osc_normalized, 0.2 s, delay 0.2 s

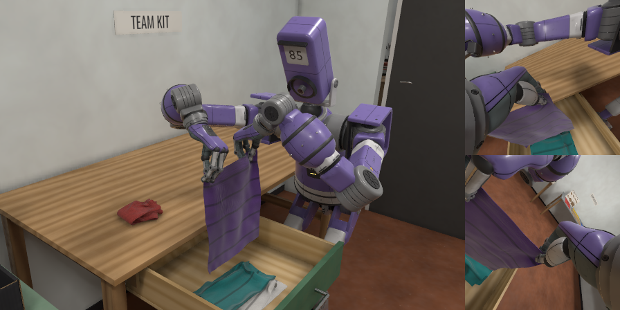R 580 -62 1065, 28 4 -96, -1 100 4, 0, tips 18 41 125, 21 50 126, 7 46 124, -12 47 122. L 385 -59 1062, -23 -5 -97, 1 100 -5, 0, tips 14 -49 124, 22 -54 126, 5 -52 128, -13 -47 122. Base. Camera 1351 531 1491, -78 -53 -35, -57 82 3

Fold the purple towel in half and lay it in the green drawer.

[0.000, 0.000, 0.000, 0.000, 0.000, 0.000, 1.00, 0.000, 0.000, 0.000, 0.000, 0.000, 0.000, 0.000, 0.000, 0.000, 0.000, 0.000, 0.000, 0.000, 0.000, 0.000, 0.000, 0.000, 0.000, 1.00, 0.000, 0.000, 0.000, 0.000, 0.000, 0.000, 0.000, 0.000, 0.000, 0.000, 0.000, 0.000, 0.000, 0.000, 0.000]
